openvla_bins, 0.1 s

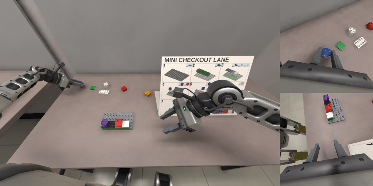R 99 120 372, -59 57 57, -2 -71 70, 48. L -404 -63 649, 51 16 85, 68 53 -51, 30. Base. Camera 457, 0 -70 -72

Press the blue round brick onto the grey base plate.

128 128 128 128 128 128 111 138 128 116 128 132 133 47 128 128 128
